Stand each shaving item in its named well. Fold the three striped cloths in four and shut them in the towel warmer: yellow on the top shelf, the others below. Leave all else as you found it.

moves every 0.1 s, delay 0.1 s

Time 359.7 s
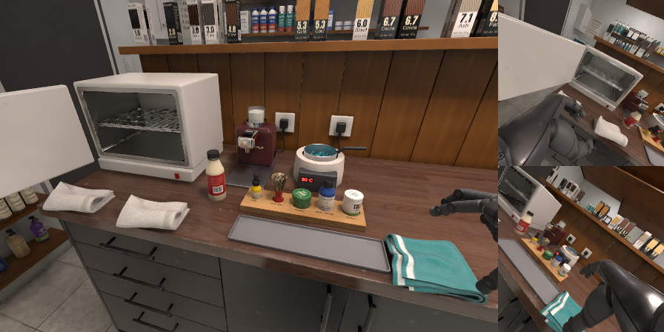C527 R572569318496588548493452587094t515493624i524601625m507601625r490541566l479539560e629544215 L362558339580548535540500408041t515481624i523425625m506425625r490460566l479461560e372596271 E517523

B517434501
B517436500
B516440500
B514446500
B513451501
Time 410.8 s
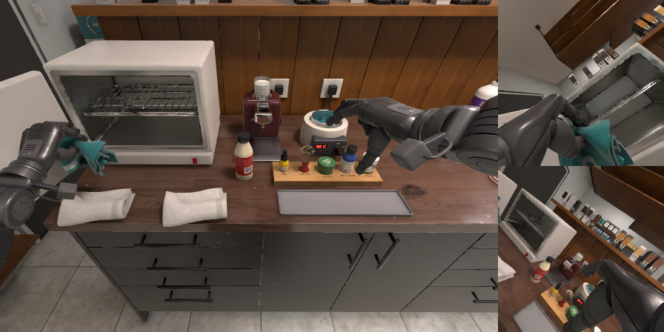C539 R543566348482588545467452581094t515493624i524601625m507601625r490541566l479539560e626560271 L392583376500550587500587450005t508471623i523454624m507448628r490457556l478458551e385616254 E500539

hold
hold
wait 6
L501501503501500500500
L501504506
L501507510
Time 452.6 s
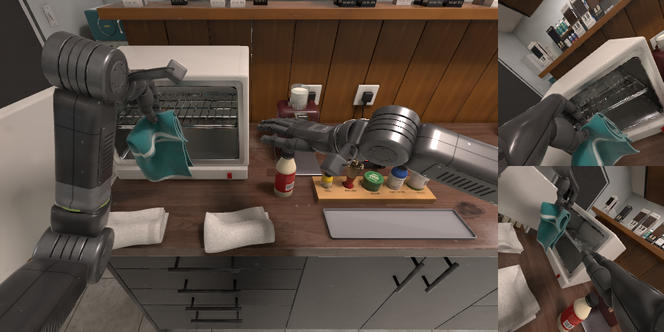C540 R517587359475593528438463569030t556604574i527643596m504653602r483645597l460623585e612563291 L443563372496594534514534407002t515464624i522445626m506448626r490457556l478458551e421594307 E500539

L507475490504505500500t503468485
L507475490504505500500m498517490
L505478491504504500500
L504482492504503500500
L502487494503502500500
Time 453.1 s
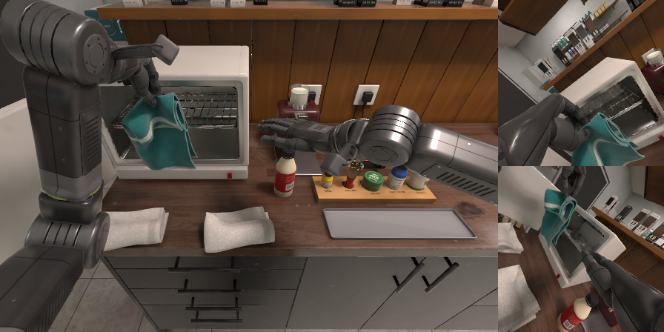C540 R517587359475593528438463569030t556604574i527643596m504653602r483645597l460623585e612563291 L447551367498591541506541409002t517464624i524445626m508448626r490457556l478458551e422588310 E500539

L502491496i496518492
L501494497501501500500
hold
Lt501467485i491515494
Li491514494
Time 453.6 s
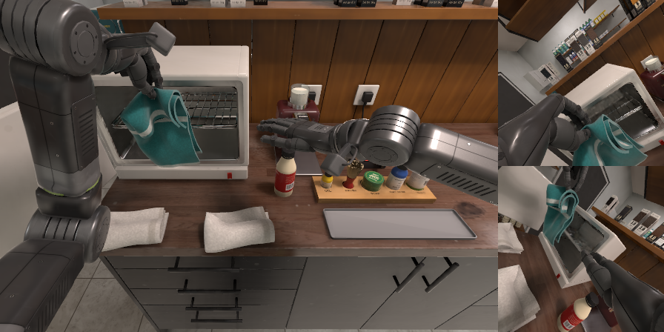C540 R517587359475593528438463569030t556604574i527643596m504653602r483645597l460623585e612563291 L448547366499590544503544410001t518464625i529448625m508448626r490457556l478458551e422586311 E500539

Li493516493
Li496518492
hold
hold
Lm497517491
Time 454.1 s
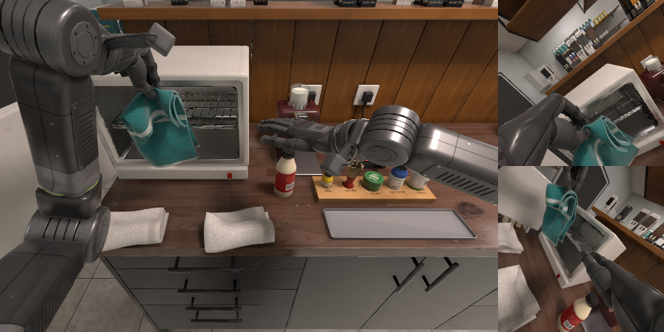C540 R517587359475593528438463569030t556604574i527643596m504653602r483645597l460623585e612563291 L448547366499590544503544410001t517464625i523446626m508448626r490457556l478458551e422586311 E500539

hold
hold
Lm498517490
hold
hold
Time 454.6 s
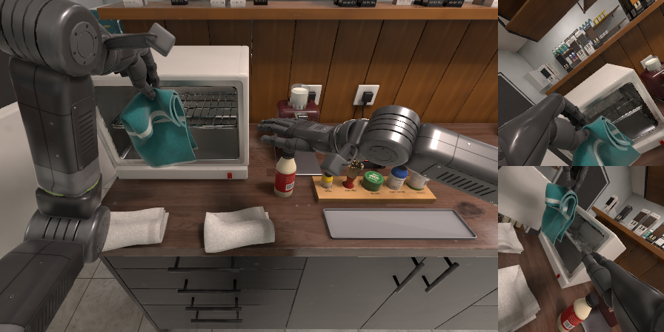C540 R517587359475593528438463569030t556604574i527643596m504653602r483645597l460623585e612563291 L448547366499590544503544410001t516464625i523446626m506449626r490457556l478458551e422586311 E500539

hold
hold
hold
hold
hold
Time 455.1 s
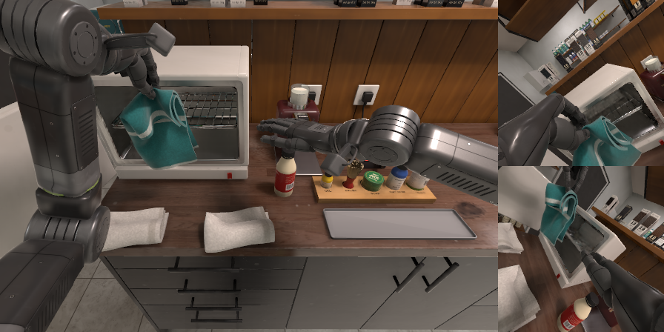C540 R517587359475593528438463569030t556604574i527643596m504653602r483645597l460623585e612563291 L448547366499590544503544410001t516464625i523446626m507449626r490457556l478458551e422586311 E500539

hold
hold
hold
hold
hold
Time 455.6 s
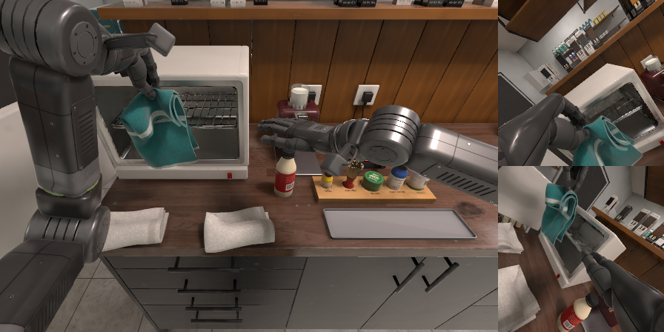C540 R517587359475593528438463569030t556604574i527643596m504653602r483645597l460623585e612563291 L448547366499590544503544410001t516464625i523446626m507449626r490457556l478458551e422586311 E500539

hold
hold
hold
hold
B498497500
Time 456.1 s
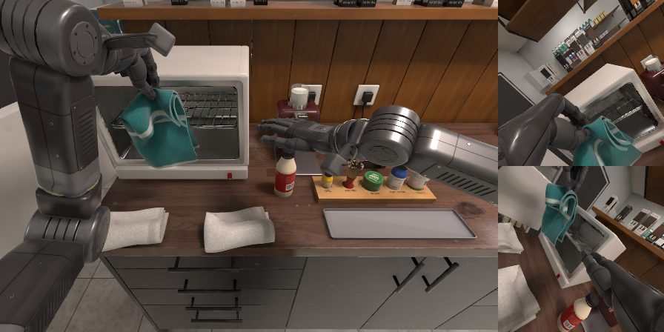C540 R517587359475593528438463569030t556604574i527643596m504653602r483645597l460623585e612563291 L448547366499590544503544410001t516464625i523446626m507449626r490457556l478458551e422586311 E500539

B492487500
B484474499
B477462499
B473456499
B473456499
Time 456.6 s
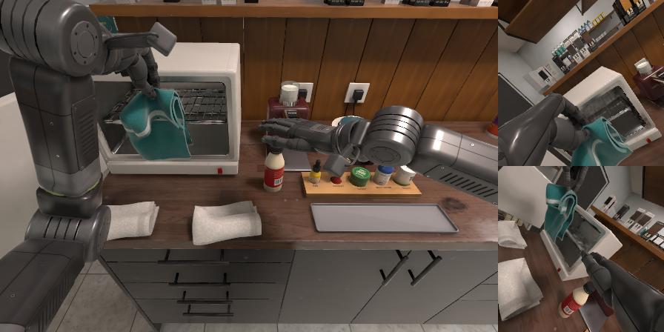C540 R519587358475593528438463569030t556604574i527643596m504653602r483645597l460623585e612563291 L449547365499590544503544410001t516464625i523446626m507449626r490457556l478458551e422586312 E500539

B477463499
B485476500
B494490500
B500496500
B501493500
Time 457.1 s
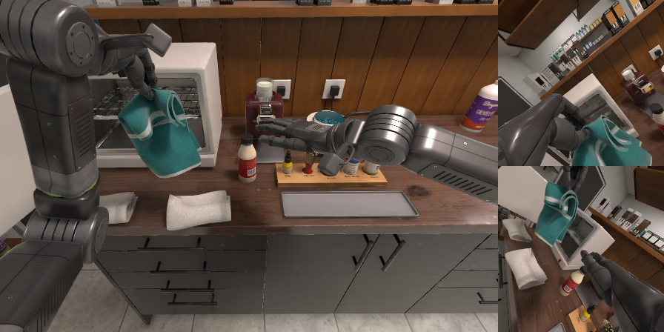C539 R516587360475593528438462569030t556604574i527643596m504653602r483645597l460623585e610563293 L447547366499590544503544410001t516464625i523446626m507449626r490457556l478458551e420586312 E500539

B501486501
L509496497500500501500 B500479500
L509496495 B500472500
R505499498500500500500 B500467500
R500499499 B500463501
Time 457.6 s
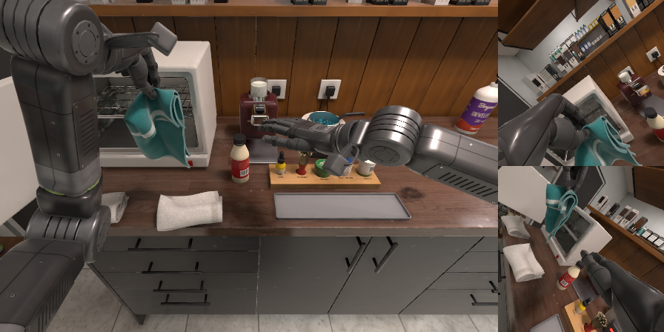C540 R518587359475593528438463569030t556604574i527643596m504653602r483645597l460623585e611563291 L449547366499590544503544410001t516464625i523446626m507449626r490457556l478458551e421586312 E500539

B501459501
B501454501
B501449501
B500445501
B500442501
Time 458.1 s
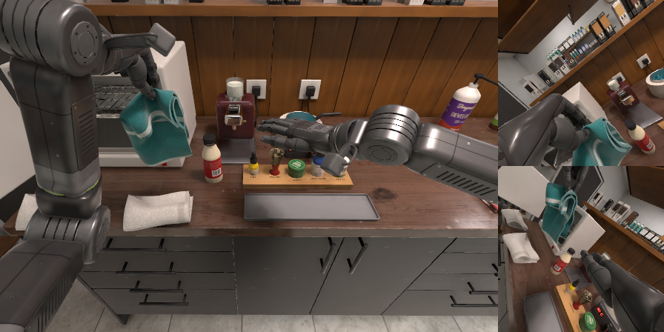C540 R518587359476593527438463569030t556604574i527643596m504653602r483645597l460623585e610563291 L448547366499590544503544410001t516464625i523446626m507449626r490457556l478458551e420586311 E500539

B500438501
B501436501
B501434501
B501433501
B501432501
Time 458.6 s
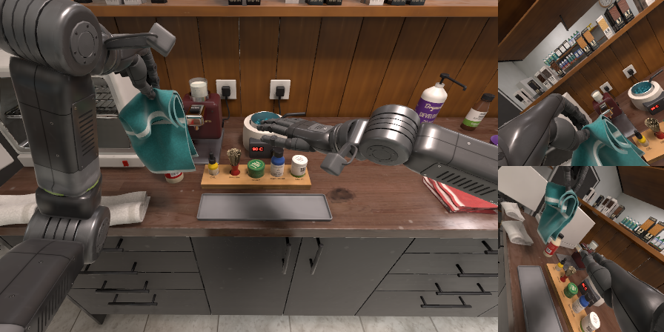C540 R518587359476593527438463569030t556604574i527643596m504653602r483645597l460623585e609563291 L448547366499590544503544410001t516464625i523446626m507449626r490457556l478458551e419586311 E500539

B501433501
B500433501
B500432501
B500432501
B501436501
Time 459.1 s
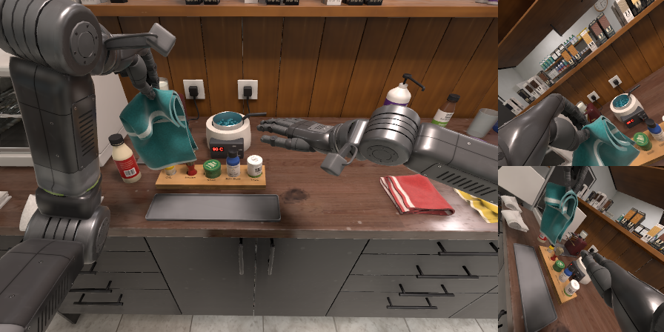C540 R518587359476593527438463569030t556604574i527643596m504653602r483645597l460623585e609563291 L448547366499590544503544410001t516464625i523446626m507449626r490457556l478458551e419586311 E500539

B501438501
B501439501
B500442501
B500446501
B500451500
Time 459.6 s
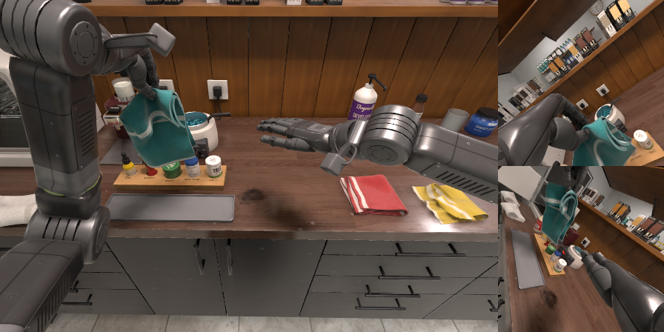C540 R517587359475593527438463569030t556604574i527643596m504653602r483645597l460623585e609563291 L448547366498590544503544410001t516464625i523446626m507449626r490457556l478458551e419586311 E500539

B501454500
B501459501
B501464501
B500470500
B500475500
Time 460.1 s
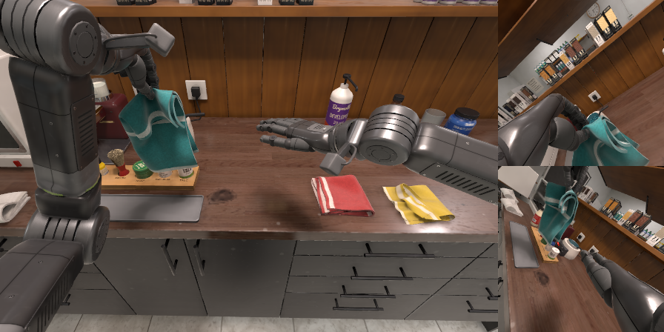C540 R517587359475593527438463569030t556604574i527643596m504653602r483645597l460623585e610563291 L448547366498590544503544410001t516464625i523446626m507449626r490457556l478458551e420586311 E500539

B500480501
B500486501
B500492500
hold
hold
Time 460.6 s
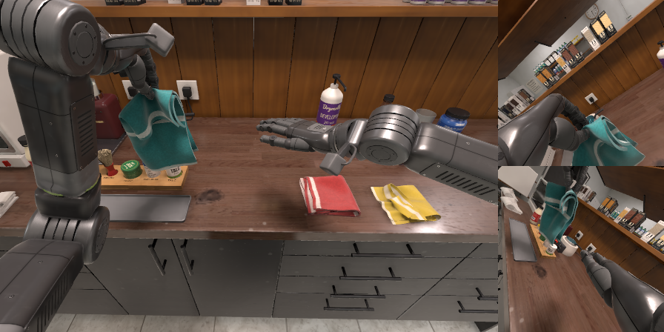C540 R517587359475593527438463569030t556604574i527643596m504653602r483645597l460623585e611563291 L447547366498590544503544410001t516464625i523446626m507449626r490457556l478458551e421586311 E500539

hold
hold
hold
hold
hold
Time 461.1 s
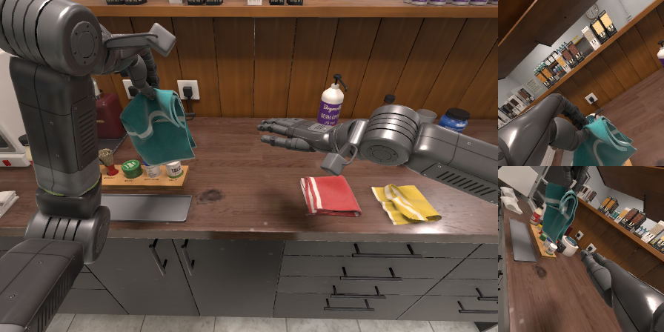C540 R518587359475593527438463569030t556604574i527643596m504653602r483645597l460623585e612563291 L448547366499590544503544410001t516464625i523446626m507449626r490457556l478458551e422586311 E500539

hold
hold
hold
hold
hold
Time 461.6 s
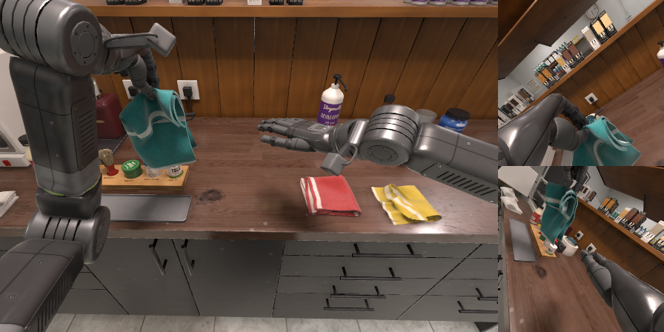C540 R518587359475593527438463569030t556604574i527643596m504653602r483645597l460623585e612563291 L448547366499590544503544410001t516464625i523446626m507449626r490457556l478458551e422586311 E500539

hold
hold
hold
hold
hold
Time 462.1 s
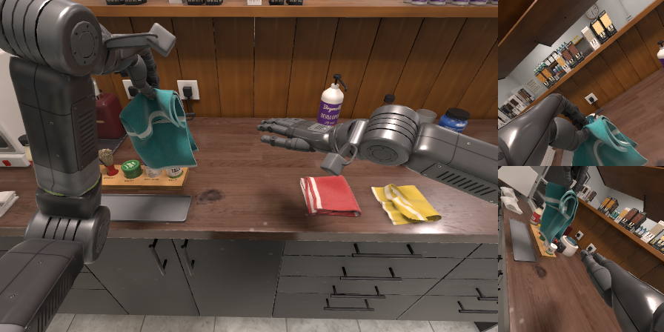C540 R518587359475593527438463569030t556604574i527643596m504653602r483645597l460623585e612563291 L448547366499590544503544410001t516464625i523446626m507449626r490457556l478458551e422586311 E500539

hold
hold
hold
hold
hold
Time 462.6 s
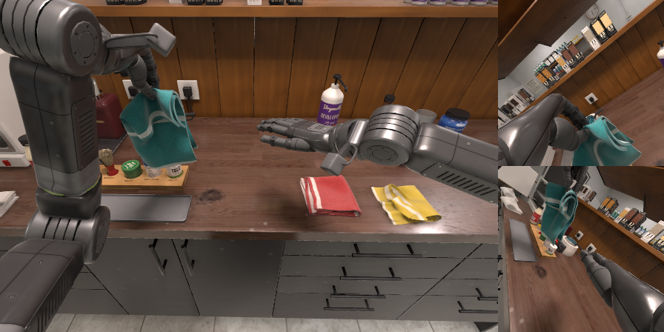C540 R518587359475593527438463569030t556604574i527643596m504653602r483645597l460623585e612563291 L448547366499590544503544410001t516464625i523446626m507449626r490457556l478458551e422586311 E500539

hold
hold
hold
hold
hold
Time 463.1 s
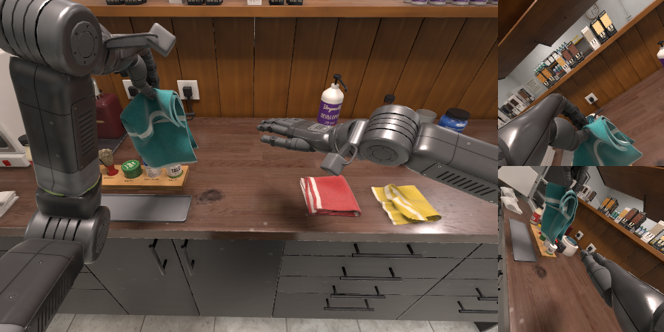C540 R518587359475593527438463569030t556604574i527643596m504653602r483645597l460623585e612563291 L448547366499590544503544410001t516464625i523446626m507449626r490457556l478458551e422586311 E500539

hold
hold
hold
hold
hold
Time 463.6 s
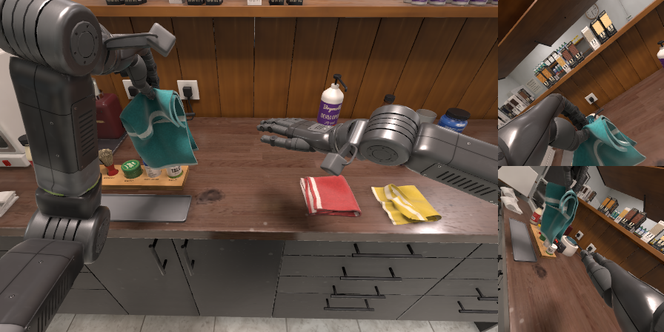C540 R518587359475593527438463569030t556604574i527643596m504653602r483645597l460623585e612563291 L448547366499590544503544410001t516464625i523446626m507449626r490457556l478458551e422586311 E500539

hold
hold
hold
hold
hold
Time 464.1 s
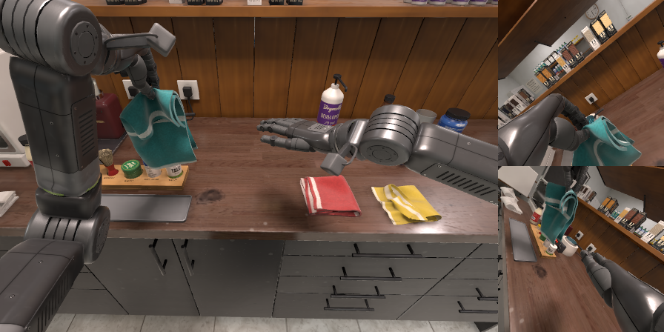C540 R518587359475593527438463569030t556604574i527643596m504653602r483645597l460623585e612563291 L448547366499590544503544410001t516464625i523446626m507449626r490457556l478458551e422586311 E500539

hold
hold
hold
hold
hold
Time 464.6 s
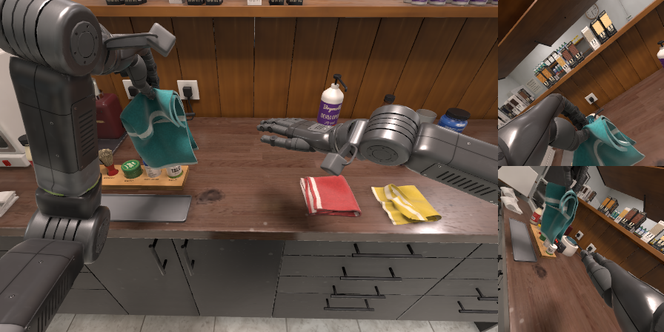C540 R518587359475593527438463569030t556604574i527643596m504653602r483645597l460623585e612563291 L448547366499590544503544410001t516464625i523446626m507449626r490457556l478458551e422586311 E500539

hold
hold
hold
R501499499 L500500499500502500500
R502499498 L500501499500504500500
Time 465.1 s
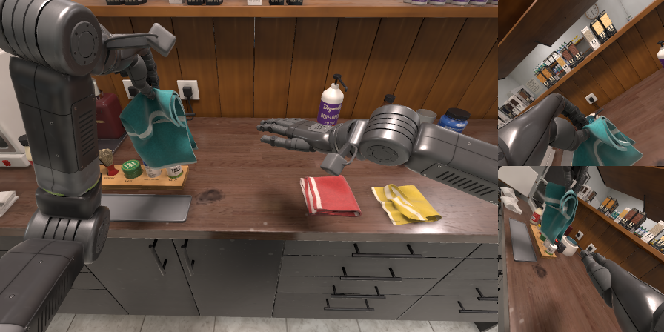C540 R518587359475593527438463569030t556604574i527643596m504653602r483645597l460623585e612563291 L448547366499590544503544410001t516464625i523446626m507449626r490457556l478458551e422586311 E500539

R504500498 L500502500499505500500
R505500498 L500502500499507501500
R506500498 L501502500499508501500
R507500497 L501503500498509501500
R507500497 L501504501498510501500
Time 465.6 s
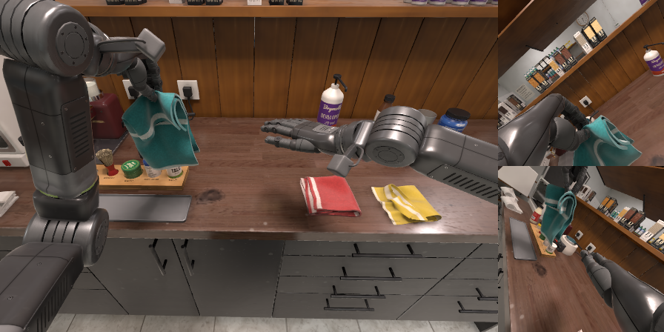C540 R520587359475593527438463569030t556604574i527643596m504653602r483645597l460623585e614563289 L449549366502591542492542410001t517464625i523446626m507449626r490457556l478458551e422587311 E500539

R507501498 L501504501498510501500t502466484
R507501498 L501504501499509500500
R507501498 L501504501499509500500
R507500497 L501504500498510501500
R507500497 L502503500498510501500e492499498
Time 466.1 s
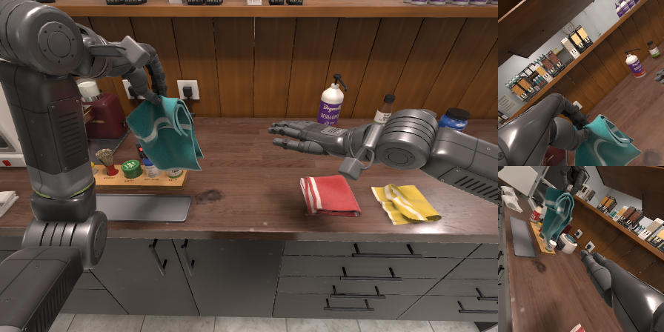C540 R524588358475593527438463569030t556604574i527643596m504653602r483645597l460623585e616563286 L450551367508592538476539411001t517464625i523446626m507450626r490457556l478458551e421589310 E500539

R507500497 L501503501499510501500e485497497
R507500498 L501503501499510501500e481496496
R506501498 L501504501498510500500e482496496
R507500498 L501504500498510500500e488497497
R507501498 L501504500498509500500
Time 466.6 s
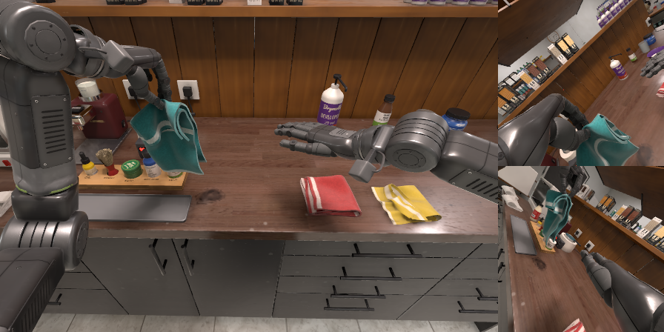C540 R528589358475593527438463569030t556604574i527643596m504653602r483645597l460623585e619563283 L451554368513593533460535415001t518464625i523446626m507450626r490457556l478458551e414587308 E500539

R507500498 L502503501499509501500
R507500498 L502503501499510501500
R508500497 L502504501499510501500
R508500497 L501504501498510501500
R507500498 L502504501498510501500
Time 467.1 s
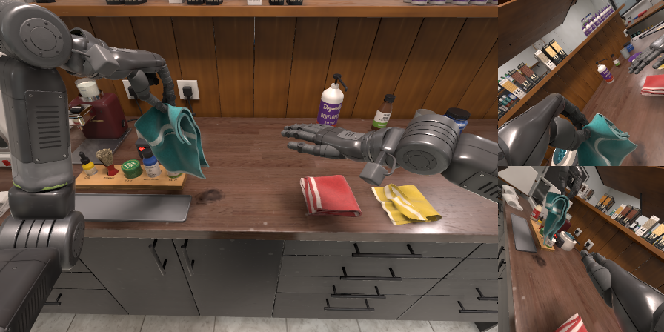C540 R532589357475593527438463569030t556604574i527643596m504653602r483645597l460623585e621563280 L452556369516594528446533423001t518464625i522446626m507450626r490457556l478458551e413587308 E500539

R507500498 L502503501498510500500
R507501498 L502504501498510500500
R506501497 L501504500499509501500
R507500498 L501504500499509501500t501466484i497518492e495495500
R507500498 L501503501498510501500e490492499
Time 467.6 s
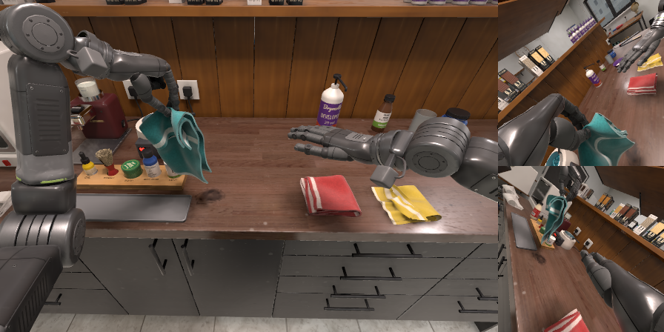C540 R536590356475593527438463569030t556604574i527643596m504653602r483645597l460623585e622563277 L454559370519596522433529432001t519464625i522446626m507451625r490457556l478458551e413586309 E500539

R507500498 L501503501498510501500
R507501497 L501503501499510501500
R507501497 L502504501499510501500
R507500498 L502504501499509501500
R507500498 L502504501498509501500
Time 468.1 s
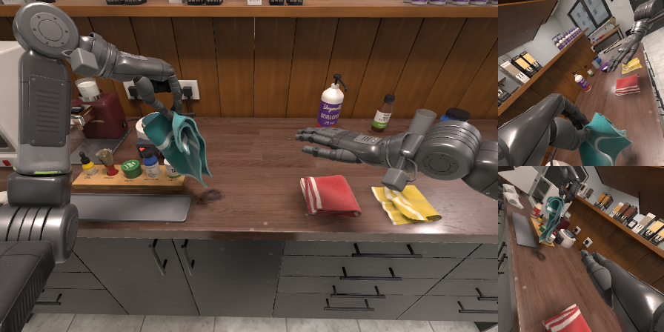C540 R540591356475593527438463569030t556604574i527643596m504653602r483645597l460623585e624563274 L455561371521597516421526444000t520464625i523446626m507451625r490457556l478458551e411583309 E500539

R507500498 L501505501499509501500
R507500497 L502505500499510501500e497493501
R507500498500501500500 L502506500499510502500e494492500
R507500498 L501506500499510502500e496492501
R506501497 L501507500500510502500
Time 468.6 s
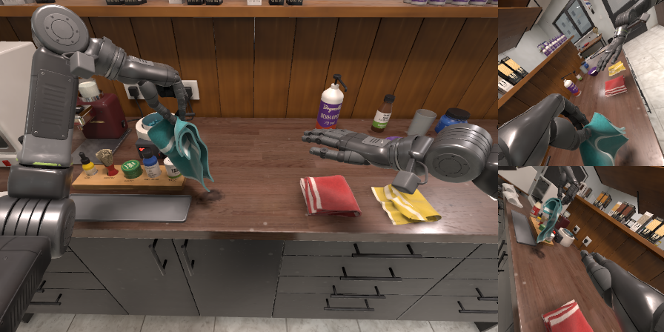C540 R544592355476593528438463569030t556604574i527643596m504653602r483645597l460623585e626563271 L456565371520597510412523458000t520464625i523446626m507452625r490457556l478458551e411580310 E500539

R507500497 L501507500500509502500
R507500498 L502506500500509502500
R507500498 L502506500500510503500e501491503
R507500498 L502506501500510503500e498489502
R507500497 L501506501499509502500e499490502
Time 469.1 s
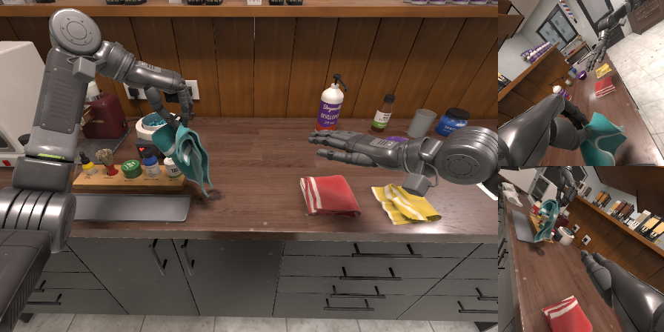C540 R547592354476593528438463569030t556604574i527643596m504653602r483645597l460623585e627563268 L457569372517598507405518474000t520464625i523446626m507452625r490457556l478458551e412578311 E500539

R507500497 L501506500499509502500
R506500498 L501506500500510502500
R507500498 L502506500500510502500e504492503
R507500498 L502507500499510502500e500489502
R507500498 L501507500499509502500
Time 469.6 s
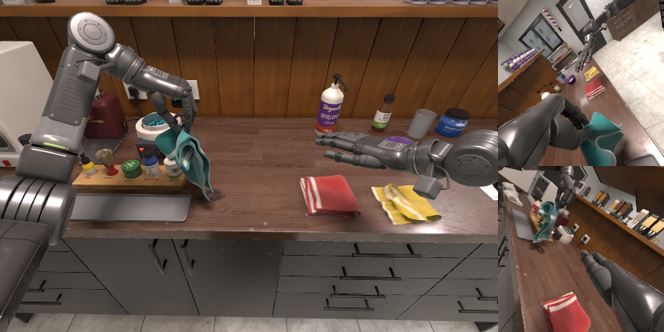C540 R551593354476593528438463570030t556604574i527643596m504653602r483645597l460623585e628563265 L459572373515599503402515490000t521464625i523446626m507452625r490457556l478458551e413573312 E500539

R506500497 L500507500500509502500
R506500497 L502507500500509502500m498513492
R507501497 L505508500500509503500e508491504
R507501498 L512511500500507502500e506494503
R507501498 L517514500500504501500e507500503
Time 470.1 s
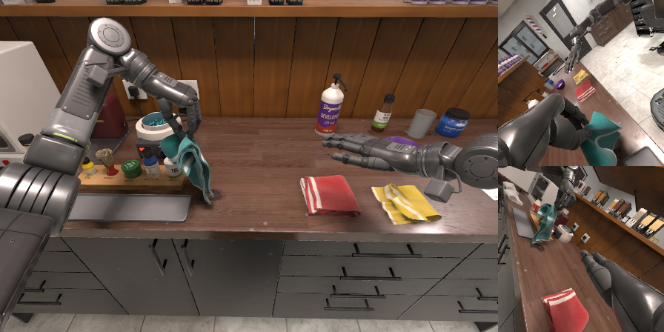C540 R555594353476593528438463569030t556604574i527643596m504653602r483645597l460623585e629562262 L460577373510599500401510506000t521464625i523446626m506453624r490457556l478458551e415570314 E500539

R506501498 L520518500
R506501498 L521516500
R506501497 L522516499
R506501497 L522516499500499500500
R505502497 L522516499500498500500
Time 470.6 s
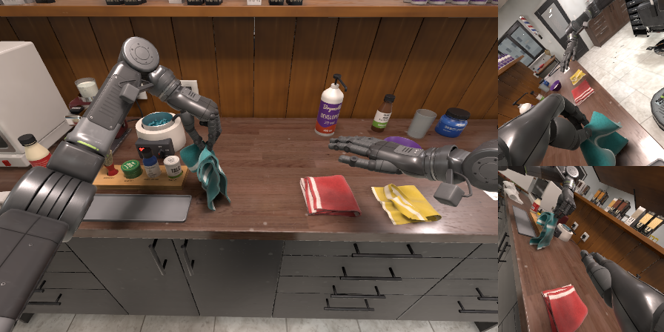C540 R559595352476593528438463569030t556604574i527643596m504653602r483645597l460623585e630562259 L471586373510600499401510508000t521464625i523446626m506453624r490457556l478458551e419572314 E500539

R505503497 L521516499
R505503497 L521517499501498501500
R506503497 L521517499
R505503497 L521516499500498501500
R505503496 L521516498500498502500
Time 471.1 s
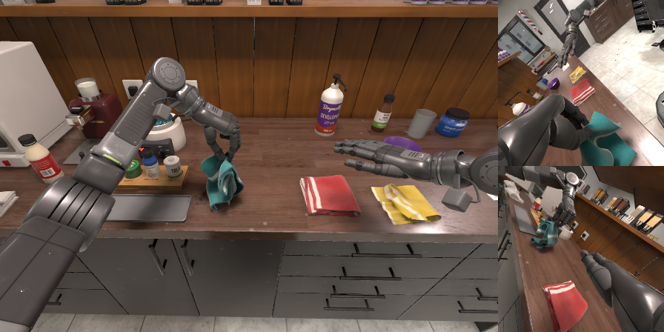C540 R562597351476593528438463570030t556604574i527643596m504653602r483645597l460623585e630562257 L483595374509600500400509505000t521464625i523446626m506453624r490457556l478458551e424578314 E500539

R505503496 L521516499
R505503497 L521517499500499501500
R504503497 L521517499500498501500
R504503497 L521517499
R505503497 L520516499501499501500
